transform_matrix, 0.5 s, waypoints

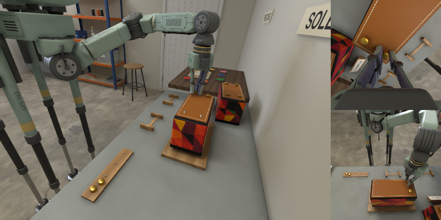R 756 134 969, -1 0 -100, -84 -54 0, 16. Base. Camera 804 -490 1209, -23 84 -49, 95 30 6
matrix: 0.543 -0.840 -0.005 0.756 -0.840 -0.543 0.003 0.134 -0.005 0.003 -1.000 0.969; gripper: 0.016
base: 0.000 0.000 0.000

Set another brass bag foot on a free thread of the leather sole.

matrix: -0.504 -0.864 -0.003 0.756 -0.864 0.504 0.003 0.134 0.000 0.004 -1.000 0.969; gripper: 0.011
